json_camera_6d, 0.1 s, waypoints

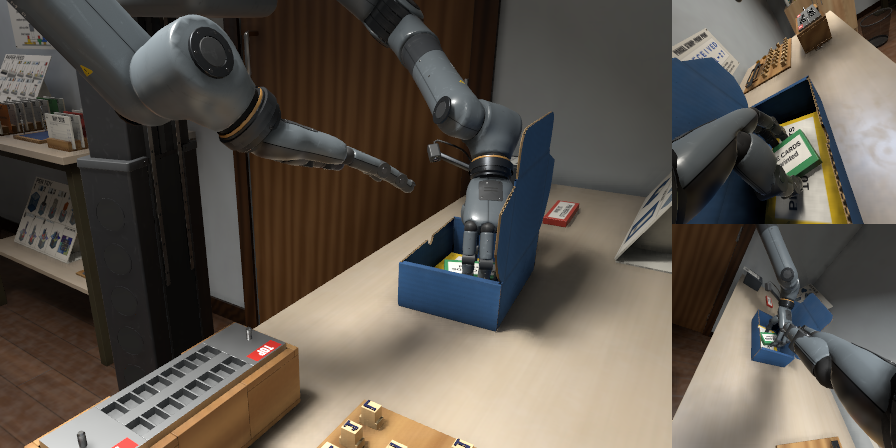R -18 -3 605, 15 89 42, 85 -34 41, 28, tips 58 103 74, 33 142 96, 6 153 101, -22 144 97. L 208 66 816, 0 94 35, 18 -34 92, 53, tips 17 -12 123, 27 -82 125, 6 -82 125, -16 -81 121. Base. Camera 376, -1 -94 -34
{"right": {"position": [-0.018, -0.003, 0.605], "rotation": [-0.507, -0.294, 0.810, 0.848, -0.339, 0.408], "gripper": 0.028, "thumb": [0.058, 0.103, 0.074], "index": [0.033, 0.142, 0.096], "middle": [0.006, 0.153, 0.101], "ring": [-0.022, 0.144, 0.097]}, "left": {"position": [0.208, 0.066, 0.816], "rotation": [-0.983, -0.065, 0.173, 0.185, -0.340, 0.922], "gripper": 0.053, "thumb": [0.017, -0.012, 0.123], "index": [0.027, -0.082, 0.125], "middle": [0.006, -0.082, 0.125], "ring": [-0.016, -0.081, 0.121]}, "base": [0.000, 0.000, 0.000]}

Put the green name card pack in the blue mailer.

{"right": {"position": [-0.018, -0.003, 0.605], "rotation": [-0.502, -0.296, 0.813, 0.851, -0.338, 0.403], "gripper": 0.029, "thumb": [0.058, 0.103, 0.074], "index": [0.033, 0.142, 0.096], "middle": [0.006, 0.153, 0.102], "ring": [-0.022, 0.145, 0.097]}, "left": {"position": [0.209, 0.068, 0.817], "rotation": [-0.984, -0.063, 0.168, 0.180, -0.339, 0.923], "gripper": 0.039, "thumb": [0.017, -0.025, 0.122], "index": [0.026, -0.075, 0.124], "middle": [0.006, -0.077, 0.124], "ring": [-0.015, -0.078, 0.121]}, "base": [0.000, 0.000, 0.000]}
